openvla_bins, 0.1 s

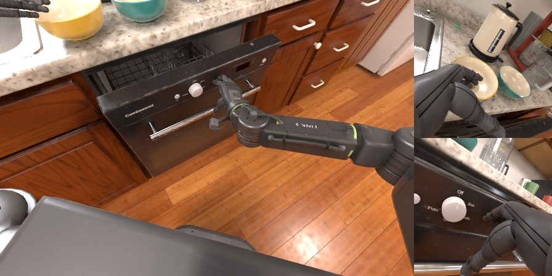R 26 -130 577, -40 -6 92, 3 -100 -6, 81, tips 13 -10 103, 16 85 105, 3 90 105, -11 90 102, -24 88 86. L -293 -245 320, 83 -9 55, 49 58 -65, 81, tips 13 10 103, 18 -89 104, 3 -89 105, -11 -90 102, -24 -88 86. Camera 1170, 0 -54 -84

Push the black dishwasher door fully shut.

121 116 134 131 131 120 255 128 128 128 129 129 128 128 128 128 128 128 128 128 128 128 128 128 128 128 128 128 255 128 128 128 128 128 128 128 128 128 128 128 128 128 128 128
